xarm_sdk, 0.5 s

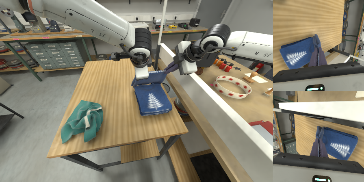R 606 -170 1018, 56 24 -79, -79 -14 -60, 5. L 578 -17 1018, 61 -3 -79, 79 15 60, 6. Base. Head 0 45. Camera 151 0 1314, 71 0 -71, 0 -100 0
right.set_servo_cartesian([606.5, -170.3, 1018.1, -142.9, 6.5, -74.9])
right.set_gripper_position(33)
left.set_servo_cartesian([577.9, -17.5, 1018.1, 142.7, 6.6, 95.6])
left.set_gripper_position(39)
base.move(0.0, 0.0, 0.0)
head.move(0.0, 45.1)

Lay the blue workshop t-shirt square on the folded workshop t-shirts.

right.set_servo_cartesian([579.6, -174.8, 996.1, -143.5, 6.7, -75.0])
right.set_gripper_position(22)
left.set_servo_cartesian([551.8, -22.2, 996.6, 143.2, 6.4, 95.6])
left.set_gripper_position(24)
base.move(-0.1, 0.1, 0.0)
